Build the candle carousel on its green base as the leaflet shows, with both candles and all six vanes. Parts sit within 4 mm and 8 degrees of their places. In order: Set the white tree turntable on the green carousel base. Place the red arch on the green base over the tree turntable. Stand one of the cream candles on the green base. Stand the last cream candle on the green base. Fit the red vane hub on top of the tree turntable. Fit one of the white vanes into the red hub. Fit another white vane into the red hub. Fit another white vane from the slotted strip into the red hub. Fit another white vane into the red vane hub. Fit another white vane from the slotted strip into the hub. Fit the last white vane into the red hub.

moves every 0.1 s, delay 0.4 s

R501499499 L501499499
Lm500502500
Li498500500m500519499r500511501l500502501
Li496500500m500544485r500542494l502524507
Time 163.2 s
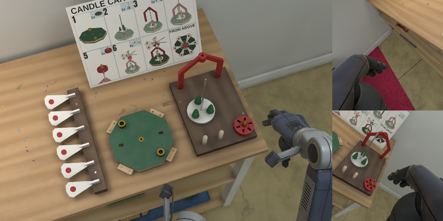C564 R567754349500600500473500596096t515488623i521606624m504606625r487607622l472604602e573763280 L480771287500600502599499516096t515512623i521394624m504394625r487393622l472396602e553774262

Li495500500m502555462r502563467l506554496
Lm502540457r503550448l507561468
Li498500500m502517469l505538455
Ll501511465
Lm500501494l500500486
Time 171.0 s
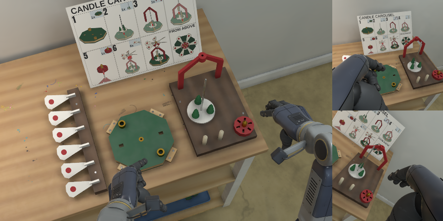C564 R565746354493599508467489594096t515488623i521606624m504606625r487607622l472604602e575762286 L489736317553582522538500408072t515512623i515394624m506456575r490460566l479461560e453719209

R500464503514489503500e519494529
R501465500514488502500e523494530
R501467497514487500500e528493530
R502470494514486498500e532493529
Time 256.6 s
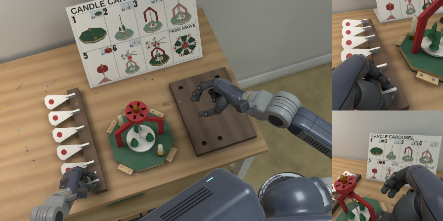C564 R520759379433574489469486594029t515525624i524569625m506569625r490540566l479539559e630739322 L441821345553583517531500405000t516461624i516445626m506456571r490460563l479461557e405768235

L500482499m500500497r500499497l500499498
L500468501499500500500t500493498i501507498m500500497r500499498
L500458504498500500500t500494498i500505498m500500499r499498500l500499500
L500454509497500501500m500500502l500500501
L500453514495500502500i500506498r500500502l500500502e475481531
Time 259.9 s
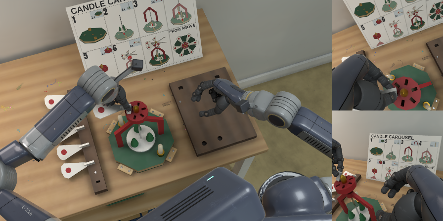C564 R520759379433574489469486594029t515525624i524569625m506569625r490540566l479539559e630739321 L469764382536591480540465415000t516461625i516444626m506456568r490458560l479460554e404718315

L499501493514502496500
L496501491517501496500
L497501491518501495500
L498502492517500496500e484513475
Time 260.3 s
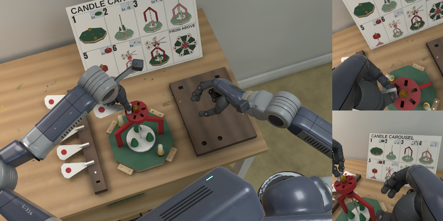C564 R520759379433574489469486594029t515525624i524569625m506569625r490540566l479539559e630739321 L470765382537591480540466415000t516461625i516444626m506456568r490458560l479460554e404719316

L499502492515499497500
L500502493513498498500
L500502495511498498500
L500502496
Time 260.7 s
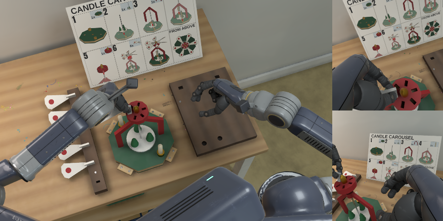C564 R520759379433574489469486594029t515525624i524569625m506569625r490540566l479539559e630739321 L469765381542591501537484408000t516461625i516444626m506456568r490458560l479460554e396724306

L500501497502500499500
L499500499
hold
hold
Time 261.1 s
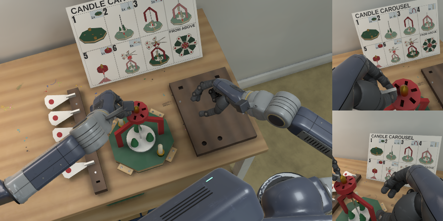C564 R520759379433574489469486594029t515525624i524569625m506569625r490540566l479539559e630739322 L469766379545587520539501408000t516461625i516444626m506456568r490458560l479460554e392729298

L500501498501500501500
L501503497503500501500
L501504497504501501500
L500504498503502501500
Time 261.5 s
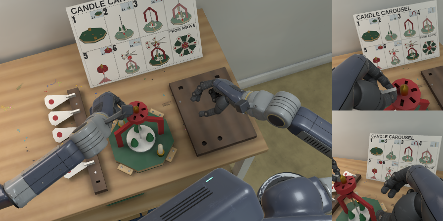C564 R520759379433574489469486594029t515525624i524569625m506569625r490540566l479539559e630739322 L469766379546586522539503408000t516461625i516444626m506456568r490458560l479460554e391730297

L499502502501508500500
L498499505500514500500
L496499507499517499500e497491493
L497499507499517499500
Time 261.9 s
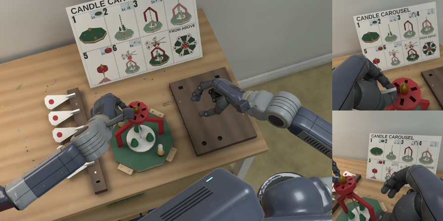C564 R520759379433574489469486594029t515525624i524569625m506569625r490540566l479539559e630739321 L469767378545586524538506408000t516461625i516444626m506456568r490458560l479460554e391732297

L498499507500517499500
L499499507500517499500
L499499507499517499500e504509508
L499500507499518499500e505512510
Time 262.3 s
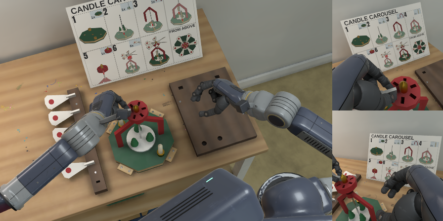C564 R520759379433574489469486594029t515525624i524569625m506569625r490540566l479539559e630739322 L469768380548586518524507403000t516461625i516444626m506456568r490458560l479460554e390731294

L500500507500518499500
L501500507500518499500
L501500507500518500500
L501500506499517500500
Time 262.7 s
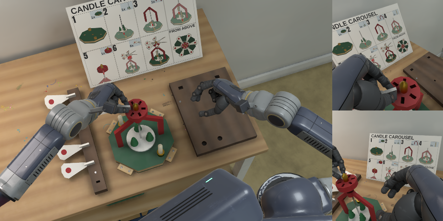C564 R520759379433574489469486594029t515525624i524569625m506569625r490540566l479539559e630739322 L468768383552585502496505400000t516461625i516444626m506456568r490458560l479460554e391733295

L502500506499517499500
L503500506500517499500
L502500506500517499500e516498524
L502500506499516500500e517496523
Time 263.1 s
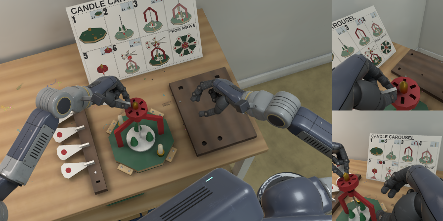C564 R520759379433574489469486594029t515525624i524569625m506569625r490540566l479539559e630739321 L468768386552585489473504404000t516461625i516444626m506456568r490458560l479460554e394739301

L502500503500510500500e513500517
L501501499500504500500t501496499i501505499r500500501
Lt500499500i500502500r500500501
Lt500501500i500499500r500500499
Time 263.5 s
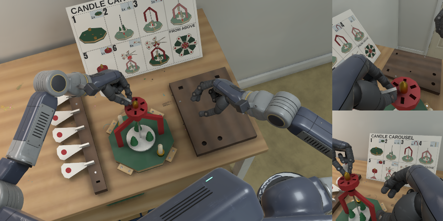C564 R520759379433574489469486594029t515525624i524569625m506569625r490540566l479539559e630739321 L469768389548584475449504414000t516461625i516444626m506456568r490458560l479460554e401741311

Lt500502500i500498500r500500499
Lt500503500i500496500
Lt500505500i500496500
Lt499505500i499497500m500500502r500500502l500500502
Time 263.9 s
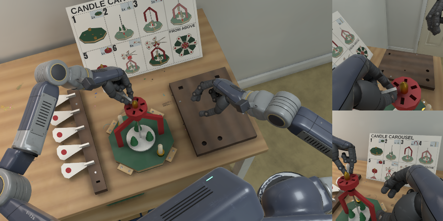C564 R520759379433574489469486594029t515525624i524569625m506569625r490540566l479539559e630739321 L469769390545583468438503421000t516462625i516444626m506456568r490458560l479460554e404741315

Lt498505500m500500505
Lm500500505
Li500500499m500501503r499500502l500500502
Lt498502499m500500502
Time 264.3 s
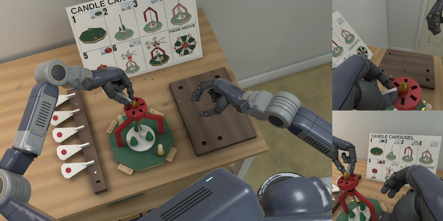C564 R520759379433574489469486594029t515525624i524569625m506569625r490540566l479539559e630739321 L469769390545583468438503421001t517464625i516441626m506456568r490458559l479460554e404741315

Lr500500502l500500502
Lt498501500r500500502l500500502
L500499499
Lt499500501r500501501
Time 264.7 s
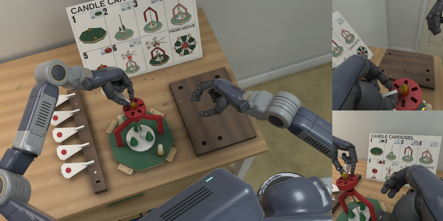C564 R520759379433574489469486594029t515525624i524569625m506569625r490540566l479539559e630739321 L469769390545583468438503421005t516468624i516440626m506457573r490458562l479460556e404741315

Lt499502500i499497500r500501501l501501501
L500492499
L500482498r500501501
L493477494500496500500t501500500
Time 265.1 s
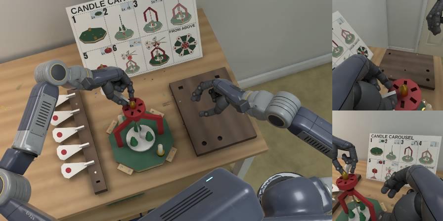C564 R520759379433574489469486594029t515525624i524569625m506569625r490540566l479539559e630739321 L469769390545584468438503421006t514469624i516440625m506456574r490458565l478460559e404741315

L482478488500491500500e483489481
L472485482500487499500e477493470
L467494478500484499500e475499460
L465500477499482500500
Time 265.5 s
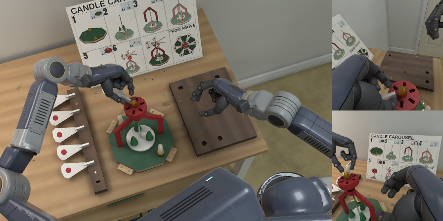C564 R520759379433574489469486594029t515525624i524569625m506569625r490540566l479539559e630739321 L469765390545583468439503421009t514470624i515437625m506456574r490459566l479461560e404740315

L464501478499482500500
L465502478499482500500
L467504478499482500500e487500454
L470510478499482500500e491502456
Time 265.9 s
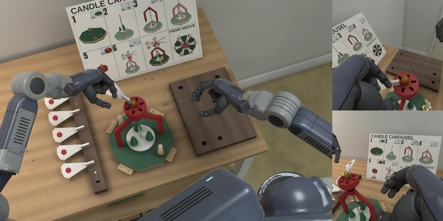C564 R520759379433574489469486594029t515525624i524569625m506569625r490540566l479539559e630739321 L459759384550583477454503411008t515470624i515437625m506456574r490460566l479461560e395737302

L474517478499482500500e495506457
L481529479499483500500e499511461
L489541481499484500500e502514465
L496548484500486500500e504516470
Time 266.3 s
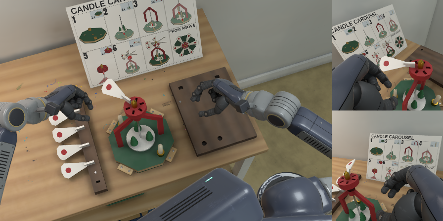C564 R520759379433574489469486594029t515525624i524569625m506569625r490540566l479539559e630739321 L442761374555583492484502401008t515470624i515437625m506456574r490460566l479461560e387738282

L500549486500488500500
L502550487500489500500
L503550488500489501500
L503549489499491501500e510523487
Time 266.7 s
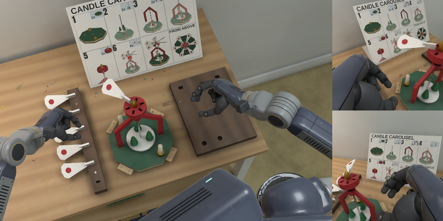C564 R520759379433574489469486594029t515525624i524569625m506569625r490540566l479539559e630739321 L435775366556583506509501400008t515470624i515437625m506456574r490460566l479461560e386742264

L502548491499493500500e511523490
L501543494500495500500e511522494
L500535497
L500521498
